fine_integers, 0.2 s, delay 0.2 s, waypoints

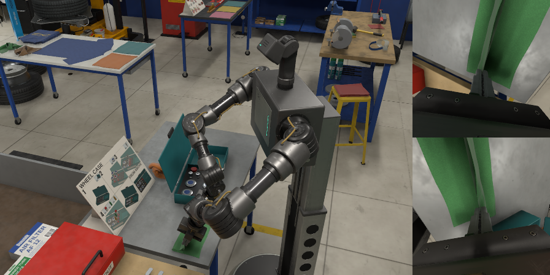R 401 0 886, 31 -16 -93, 84 -40 35, 2. L 487 163 886, 32 -17 -93, -84 41 -36, 2. Base. Camera 557 1325 2168, -12 -83 -54, -99 15 -2
40065,-17,88568,23843,15003,2609,224,48729,16319,88578,-15474,24791,-4689,197,0,0,0

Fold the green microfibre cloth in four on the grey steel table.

39053,437,87113,23688,14891,2702,178,47765,16845,87167,-15477,24760,-4741,88,-2,0,-11
